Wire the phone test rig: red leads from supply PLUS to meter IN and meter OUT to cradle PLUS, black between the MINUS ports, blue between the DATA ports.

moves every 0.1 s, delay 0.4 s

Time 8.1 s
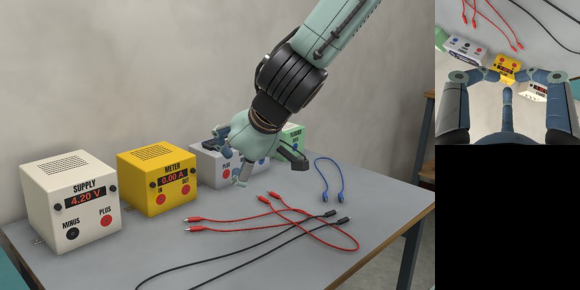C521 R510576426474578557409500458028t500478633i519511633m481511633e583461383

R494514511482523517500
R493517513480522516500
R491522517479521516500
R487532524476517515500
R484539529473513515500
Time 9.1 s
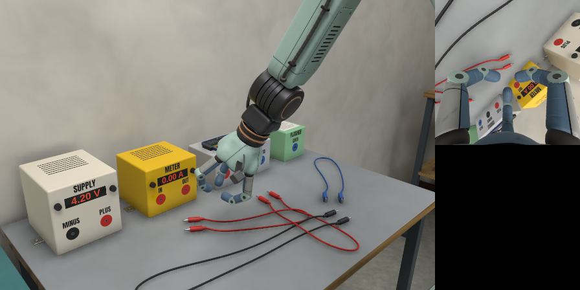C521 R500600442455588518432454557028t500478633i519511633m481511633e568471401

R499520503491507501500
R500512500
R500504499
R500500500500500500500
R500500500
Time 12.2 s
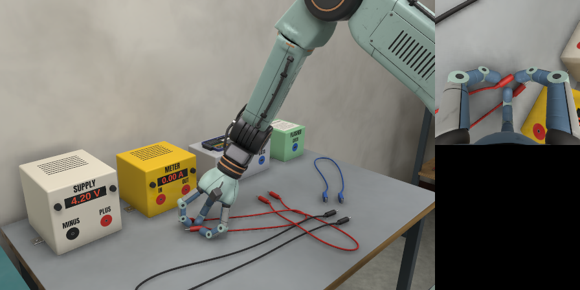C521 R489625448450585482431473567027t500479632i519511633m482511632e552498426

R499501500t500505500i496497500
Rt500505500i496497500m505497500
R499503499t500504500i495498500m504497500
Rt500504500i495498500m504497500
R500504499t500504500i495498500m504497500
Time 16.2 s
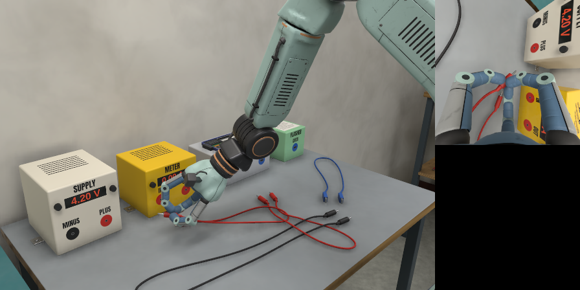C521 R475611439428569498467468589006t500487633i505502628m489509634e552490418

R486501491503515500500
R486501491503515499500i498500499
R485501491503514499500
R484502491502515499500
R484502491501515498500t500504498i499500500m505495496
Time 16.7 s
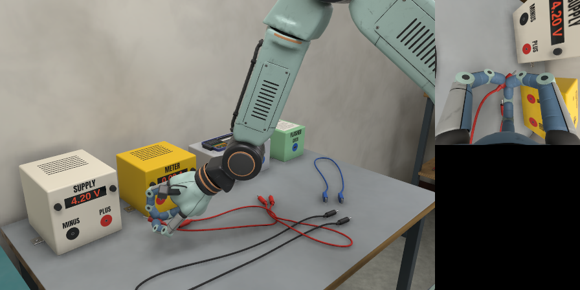C521 R467612435429566523496463593006t500487633i505502628m489509634e544491407

R482502492500515498500t500505497i499499500m506494495
R480503495499516499500i500500501m504494496
R480504500498516500500
R481506505497515500500i501500501
R484506510498511501500
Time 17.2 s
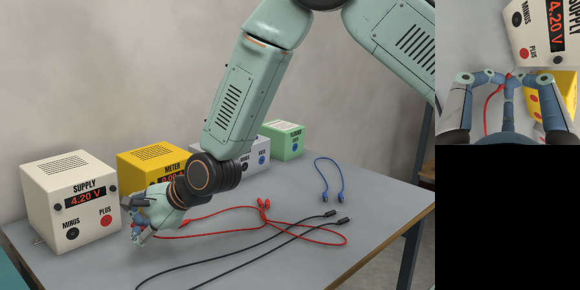C521 R459613431439567542517460590005t500487633i503503627m490509633e538493398

R487505512499507502500
R493503509
R498501504
hold
hold
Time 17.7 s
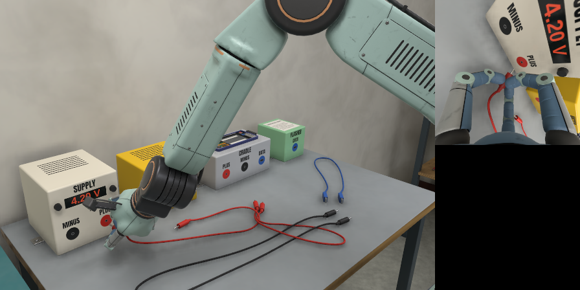C521 R450616433450569553539463584005t500487633i504502627m490509633e530501393

hold
Rm503493497
hold
hold
R498500502499503499500
R496500504498506498500
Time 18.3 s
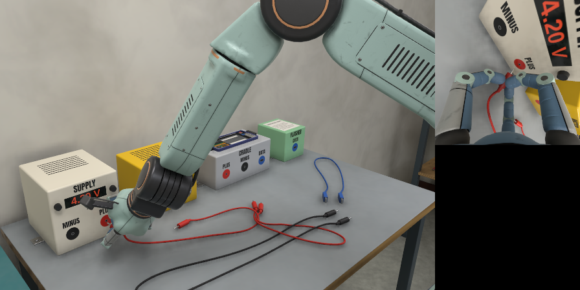C521 R448616435450568554541464584005t500487633i504502627m490509633e529503394

R495500505497508497500
R494499506497508497500
R494499505497507497500
R496500504497506498500
R497501503
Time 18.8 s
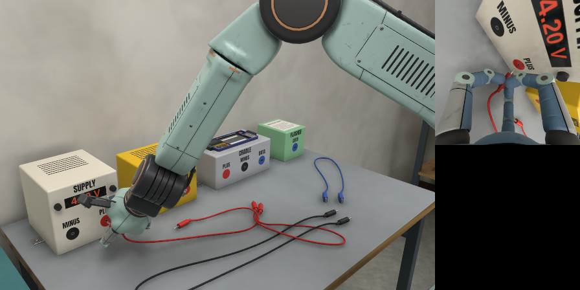C521 R448616436454570555544464582005t500487633i504502627m490509634e529503394

R498501503
R499502503
R500502503t500506496m502493497
R500501502
R499500502
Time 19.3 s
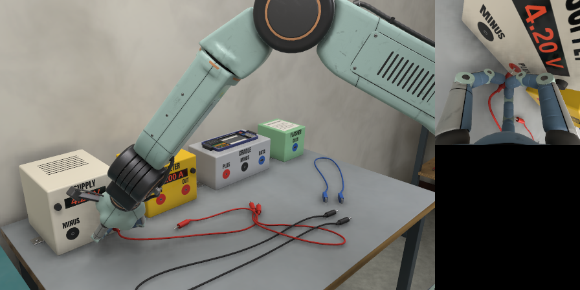C521 R445616438463574556552466579005t500487633i504502627m490509634e527506394

R498500502
R498499502i501500502
R498499501
R498499501500501500500m505494496
hold
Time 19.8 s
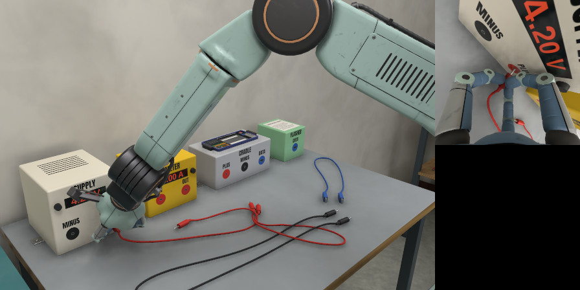C521 R445617439463574556551466579005t500487633i504502627m489508634e527507394

R499500500m505493495
Rt500506495i501500501m506493494
Rt500507495i500499501m507492493
Rm508492493
R500500500
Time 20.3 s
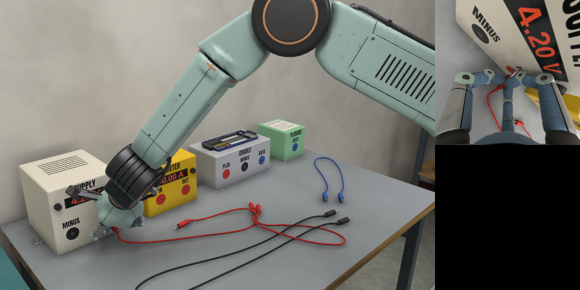C521 R444616440464574556552466578005t500487633i504502627m488508635e526508394

R503501496499499499500
R506501490498498498500t500506495i501500502m507493494
R508503483497497497500t500505496i502501503m505494495
R509504478495497496500
R509506475494497496500
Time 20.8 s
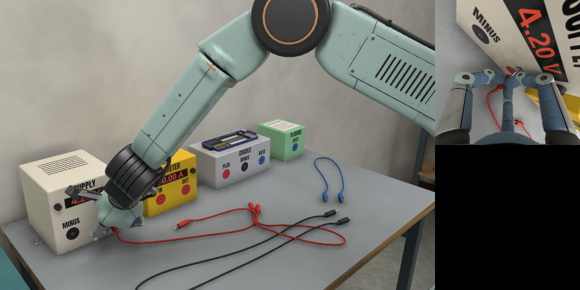C521 R444616440464574556552466578005t500487633i504501627m488508634e526507394

R509507474493496497500t500506496m505493495
R508509478494496497500
R506510483495497497500
R503511490
R501509496499500499500
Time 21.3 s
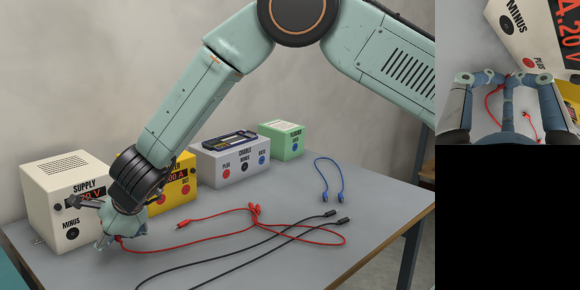C521 R449618430465580549546469583005t500487633i504502628m489508634e528504392

R500506499499500499500
hold
hold
hold
Rt500503498i501500501m502497498
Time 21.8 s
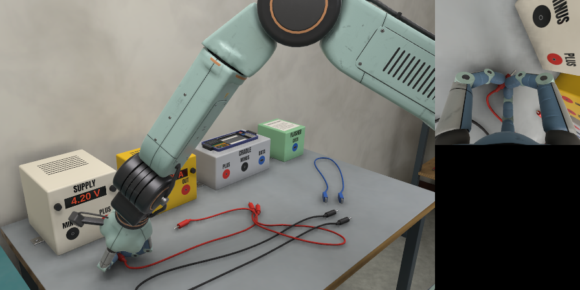C521 R451624422466584542541473587005t500487633i504502628m489508634e527504390

Rt500500499i499500500m501500500
Rt500498500i502501500m498501500
Rt500495500i504502500m496502500
Rt500490500i511507502m491504499
Rt500493500i512507504m493503499
Rt500496499i510506504m496501499
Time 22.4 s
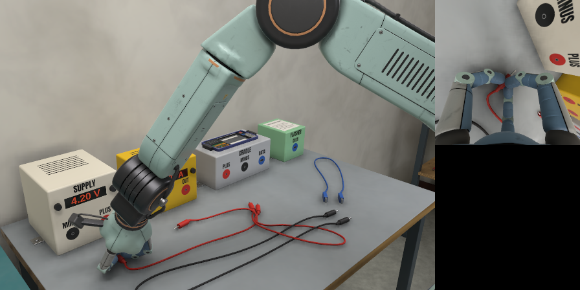C521 R451624422467585541541474587005t500487633i504502628m489508634e527504390

Ri506504503
hold
hold
hold
Rt500501500i501501500
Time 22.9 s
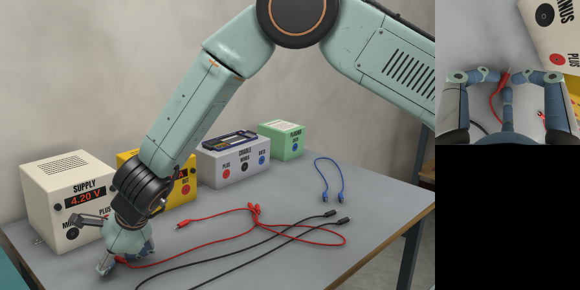C521 R451624422467585541541474587025t500478633i515508631m481512633e527504390

R502498498
R504494496
R505489493
R507486491
R507487491
R506488492
R504492495
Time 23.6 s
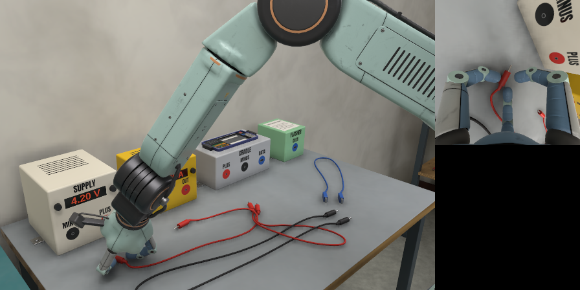C521 R452622421467585541541474587027t500479632i518511632m481511633e529502390

R502497498
hold
R500500500
hold
hold
